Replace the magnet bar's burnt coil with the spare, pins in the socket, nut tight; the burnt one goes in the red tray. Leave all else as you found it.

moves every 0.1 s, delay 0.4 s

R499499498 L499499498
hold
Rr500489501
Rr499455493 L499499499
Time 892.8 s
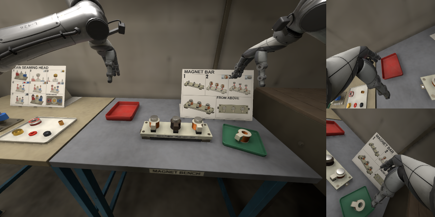C529 R582529362500600500479500598103t509490633i525612635m507613635r489613631e639534291 L448529375500600500521500402103t509510633i525388635m506387635r489387631e391516296

Ri501500500r499437468
Rr500448443
Rr500477450
Rr501496474
hold
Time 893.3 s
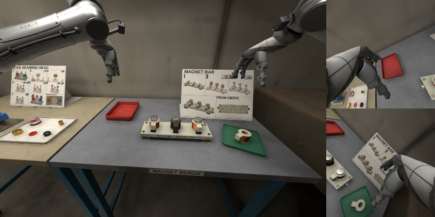C529 R582529362500600500479500598103t509490633i525612635m507613635r488566621e639534291 L447529375500600500521500402103t509510633i525388635m506387635r489387631e391515296

Rt500502501i500499500r501500498
R498499499500502500500t501506501i500496501m500496500
R495499499500506500500t501509501i500493500m500493500
R487501499500514500500t502510500i500491500m500490500
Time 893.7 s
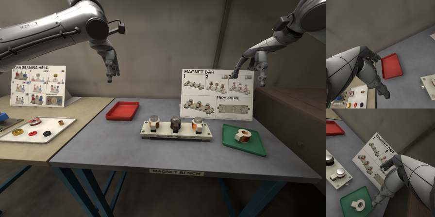C529 R582529362500600500479500598103t509490633i526612635m507613635r489543572e639534291 L447529375500600500521500402103t509510633i525388635m506387635r489387631e391515296

R478504499500523500500i500490500m500490500e487491518
R466509500500532499500i500490500m500489500e480482524
R458512500500538499500t500502499i500490500m500489500e471476532
R452516500500538500500t501504500i500496500m500495500e464473536
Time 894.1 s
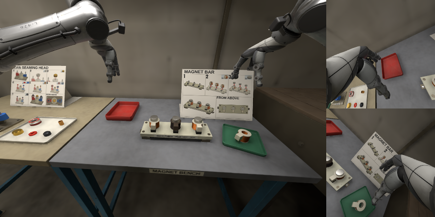C529 R581529362500600500485500599093t510496634i526605636m507607635r489543571e638534292 L447529375500600500521500402103t509510633i525388635m506387635r489387631e391515296

R451518500500535500500t501505500i500497500m500496500e460462529
R451521499500533500500e456452521
R450523499500532499500t501504500e449451520
R448525499501531500500t500504500i500498500m500498500e441458523
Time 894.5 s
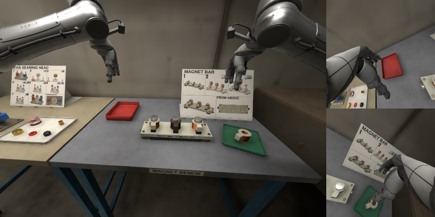C529 R564535363500600500538501593072t511504634i526592636m507593635r489543571e627525305 L447529375500600500521500402103t509510633i525388635m506387635r489387631e391515296

R446528500501529500500t501514500i499493500m500493499r500501498e436463522
R447531501500526500500t500501500i500501500m500501500r500501500e432465517
R450533500500523500500i500502500m500502500r500500501e431469513
R456532499501519500500e436476508 L500499498
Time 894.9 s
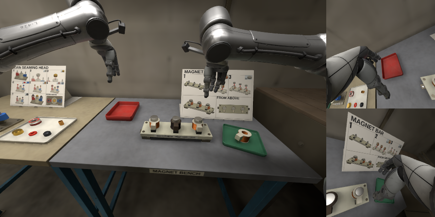C529 R544544363500600500575500566065t512509634i526591636m506591635r489543571e607506314 L448529375500600500521500402103t509510633i525388635m506387635r489387631e391515296

R466528499501514500500m500501500e446482504
R477523499500509501500e460489501
R487517499500505501500e474494501
R494512499e485498501
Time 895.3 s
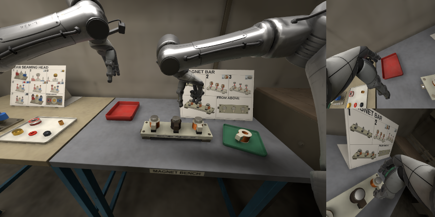C529 R523558363501600500593500538063t512511634i525590636m507590635r489543571e580493319 L448529375500600500521500402103t509510633i525388635m506387635r489387631e391515296

R498507500e491498500
R500503499e494498499
hold
hold
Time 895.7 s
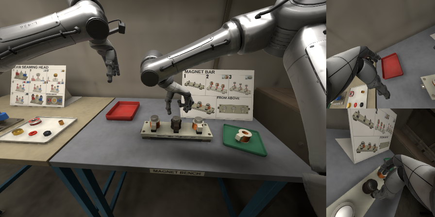C529 R517566364500600500596500529064t512511634i525591636m507591635r489543572e569489319 L448529375500600500521500402103t509510633i525388635m506387635r489387631e391515296

hold
hold
hold
hold
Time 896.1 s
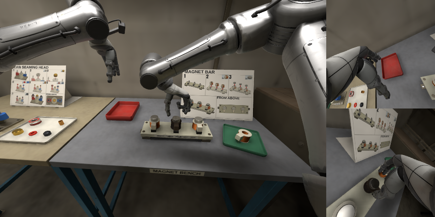C529 R516567364500600500596500529064t512511634i525591636m507591635r489543572e566488318 L448529375500600500521500402103t509510633i525388635m506387635r489387631e391515296

R501499498
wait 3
R500503499t501504500i500497500m500497500
R499508499t501505500i500496500m500495500
R500513499t501505500i500495500
R500514499t501504500i500495500m500495500
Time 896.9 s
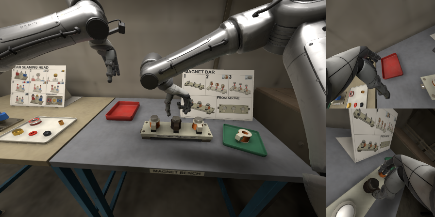C529 R516567363500600500596500529064t512511634i525591636m507591635r489543572e567488318 L448529375500600500521500402103t509510633i525388635m506387635r489387631e391515296

R500512499t501504500i500495500m500495500
R500509499t501504500i500495500m500495500
R501505499t501504500i500495500m500495500
R501503499t501503500i500494500m500495500
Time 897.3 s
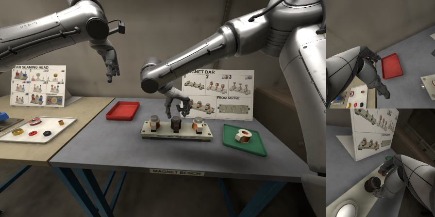C529 R516572363500600500596500529053t513516634i525585636m506585635r489543572e566490319 L448529375500600500521500402103t509510633i525388635m506387635r489387631e391515296

Rt501504500i500494500m500495500
Ri500494500m500495500
R500499499t501504500i500494500m500495500
Rt501503500i500494500m500495500
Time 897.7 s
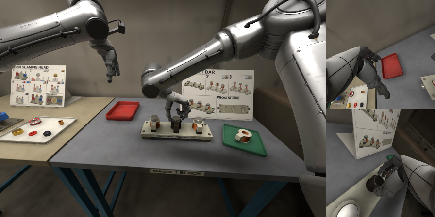C529 R516575363500600500596500529041t514521634i525578636m506579635r489543572e566491321 L448529375500600500521500402103t509510633i525388635m506387635r489387631e391515296

R500499499500499500500t500500501i500499499m500498500
Rt501510498i499493498m500496498r500500499
R499499499500499500500t502522494i498488496m500491496r500500497
R500499499501499500500t502522494
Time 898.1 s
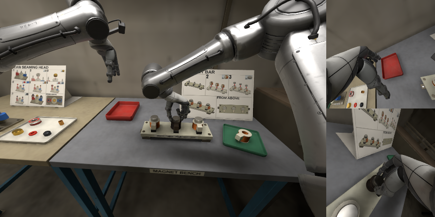C529 R516575364500600500596500529033t514524634i526573636m506573636r489543572e566491321 L448529375500600500521500402103t509510633i525388635m506387635r489387631e391515296

R500499499501498500500t501519495r500500497
R500499499500497500500t501522494i499487496m500490496r500500497
R500499499500494500500t501519495i499488497m500492497r500500497
R500499499500490500500t501519495r500500497
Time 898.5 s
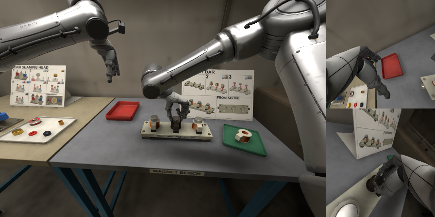C529 R516575363500600500595500531030t515526634i525573635m506572635r489543569e566491321 L448529375500600500521500402103t509510633i525388635m506387635r489387631e391515296

R500499500500482500500t501519495r500501497
R500499500500472500500t501519495r500501497
R500499500500460501500t501519495r500501497e534504495
R500499500500451501500t501522494i498487496m500491497
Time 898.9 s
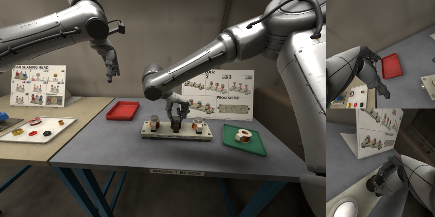C529 R516575363500600500592500539030t515526634i526573635m507572635r489543565e568491320 L448529375500600500521500402103t509510633i525388635m506387635r489387631e391515296

R499499500500446501500t502525493i498486496m500489496r500501498
R499499500500445501500t502528491i498484495m500488495e556520490
R499499499500445501500t502528491r500502499
R499499499500445501500t502528491m500489496
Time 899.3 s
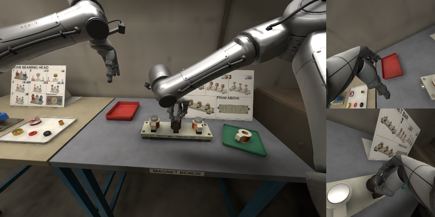C529 R516575364501600500560500580030t515526634i526572635m506572635r489545562e581493318 L448529375500600500521500402103t509510633i525388635m506387635r489387631e391515296

R498499499500445501500t502528491e543522485
R498499499500446501500t502528491
R498499498500450502500t502528491
R499499498500454502500t502528491
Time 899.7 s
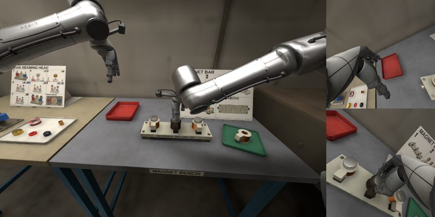C529 R516575364501600500486501599029t515526634i527572635m507572634r489547560e603501313 L448529375500600500521500402103t509510633i525388635m506387635r489387631e391516296

R499499499500456501500t502528491
R498499499500455500500t502528491e501525516
R498499498500453500500t502528491e499540526
R499499498499450500500t502528491
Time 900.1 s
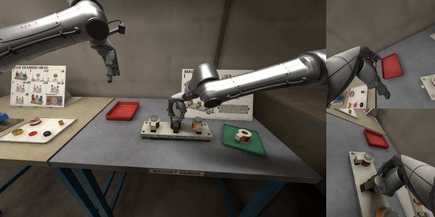C529 R516575364500600500424500565029t515526634i527572635m507572634r489547560e613507308 L448529375500600500521500402103t509510633i525388635m506387635r489387631e391515296

R499499497499446500500t502528491
R499499497499444500500t502528491
R499499497499444500500t502528491e460521535
R499499497499444499500t502528491
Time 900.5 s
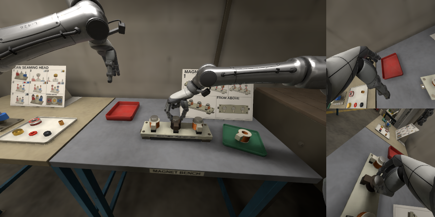C529 R515575364500600501400500505029t515526634i527572635m507571634r489547560e613518316 L448529375500600500521500402103t509510633i525388635m506387635r489387631e391515296

R500499497500444498500t502528491
R500499497500444498500t502528491e448508526
R500499497500447498500t503528491e450501520
R500498498500456498500t503528491
